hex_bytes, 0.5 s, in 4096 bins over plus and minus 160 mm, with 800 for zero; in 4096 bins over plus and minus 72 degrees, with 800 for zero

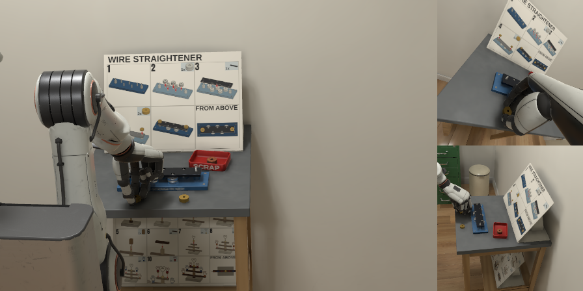R -265 972 1679, -1 100 0, 35 0 94, 17, tips 22 47 176, 33 85 178, 8 84 178, -14 57 90, -30 57 80. Camera 994, -2 45 90, 100 4 0

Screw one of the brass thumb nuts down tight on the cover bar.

8288345DB800800800FCD8008008007FE80D8078008008007F680C7AD7F78177C3
